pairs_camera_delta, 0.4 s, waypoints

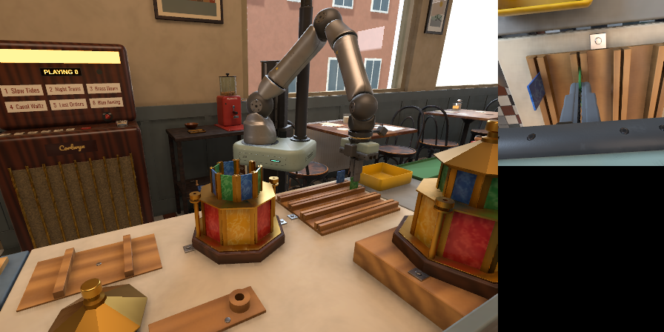R 344 36 840, 2 95 32, 43 28 -86, 2. Base. Camera 362, -2 -95 -32

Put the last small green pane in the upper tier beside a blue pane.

position x=+0 y=-11 z=-4 grip=-2 | base forward=+0 left=+0 turn_left=+0.0
